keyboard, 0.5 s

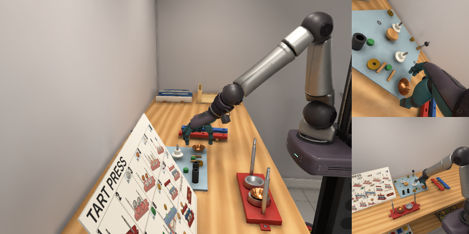R 92 432 965, 2 97 26, -100 0 9, 76, tips 15 1 125, 24 92 125, 6 92 125, -10 40 66, -21 39 59. Base. Camera 488, 0 32 95, 100 0 0

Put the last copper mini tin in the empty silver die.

> f12 w1 x21 thumb 0 11 0 index 0 -13 0 middle 0 -12 0
